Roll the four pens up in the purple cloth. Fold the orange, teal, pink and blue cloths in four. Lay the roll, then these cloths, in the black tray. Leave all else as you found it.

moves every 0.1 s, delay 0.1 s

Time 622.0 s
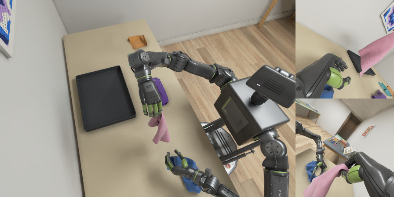C559 R508665334513593465532462413000t516544622i520558625m504557624r487554622l472556609e536672412 L532734311467521592594500534026t515474624i521432625m504433625r488432621l472430609e635729235

hold
hold
hold
hold
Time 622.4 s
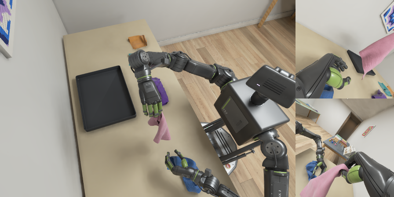C559 R508665334513593465532462413000t516544622i520558625m504557624r487554622l472556609e536672412 L532734311467521592594500533026t515474624i521432625m504433625r488432621l472430609e635729235

hold
hold
hold
hold
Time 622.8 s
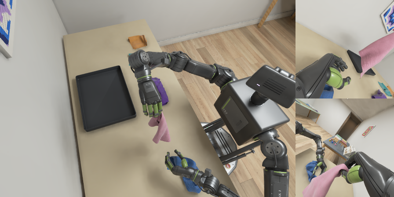C559 R508665334513593465532463413000t516544622i520558625m504557624r487554622l472556609e536672412 L532734311467521592594500533026t515474624i521432625m504433625r488432621l472430609e635729235

hold
hold
hold
hold
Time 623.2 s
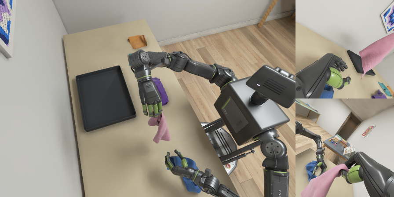C559 R508665334513593465532463413000t516544622i520558625m504557624r487554622l472556609e536672412 L532734311467521592594500533026t515474624i521432625m504433625r488432621l472430609e635729235

hold
hold
hold
hold
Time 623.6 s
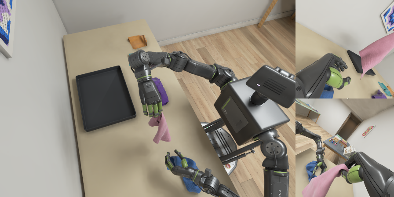C559 R508665334513593465532463413000t516544622i520558625m504557624r487554622l472556609e536672412 L532734311467521592594500533026t515474624i521432625m504433625r488432621l472430609e635729235

hold
hold
hold
hold
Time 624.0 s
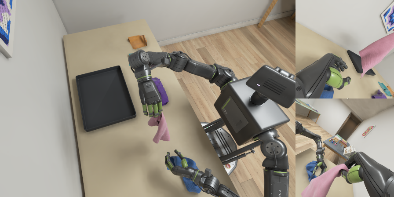C559 R508665334513593465532463413000t516544622i520558625m504557624r487554622l472556609e536672412 L532734311467521592594500533026t515474624i521432625m504433625r488432621l472430609e635729235

hold
hold
hold
hold
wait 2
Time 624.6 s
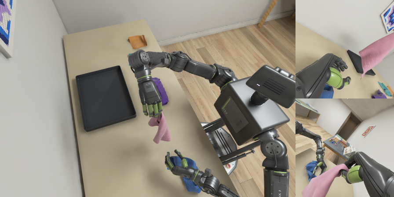C559 R508665334513593465532463413000t516544622i520558625m504557624r487554622l472556609e536672412 L532734311467521592594500533026t515474624i521432625m504433625r488432621l472430609e635729235

hold
hold
hold
L499499506
L497499512
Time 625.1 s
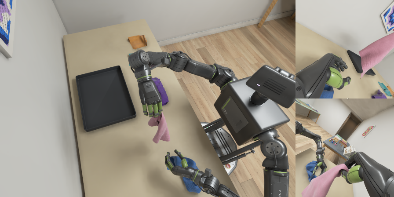C559 R508665334513593465532463413000t516544622i520558625m504557624r487554622l472556609e536672412 L532734311467521592594500533026t515474624i521432625m504433625r488432621l472430609e635729235

L496499518
L494499522
L493499524
L494499524e482520513
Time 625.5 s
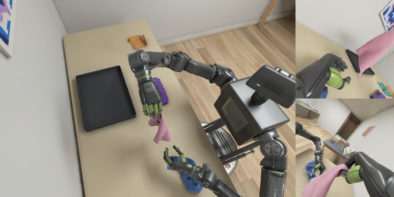C559 R508665334513593465532463413000t516544622i520558625m504557624r487554622l472556609e536672412 L530734319467521592594500533026t515474624i521432625m504433625r488432621l472430609e628739240

L495499522501499500500e484516512
L495499519e486513511
L496499516500500500500e487511511
L496499514
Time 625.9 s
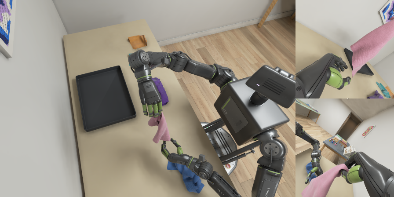C559 R508665334513593465532462413000t516544622i520558625m504557624r487554622l472556609e536672411 L527734328467520592594500534026t515474624i521432625m504433625r488432621l472430609e622745245

L496499514
L496499514
L497499512
L498499508
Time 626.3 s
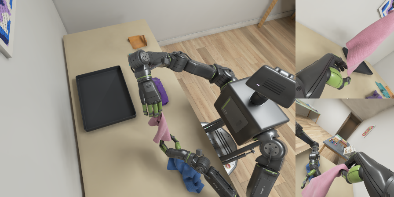C559 R508665334513593465532462413000t516544622i520558625m504557624r487554622l472556609e536672411 L525734333467521592594500534026t515474624i521432625m504433625r488432621l472430609e618748248

hold
L501500504
hold
R500499501
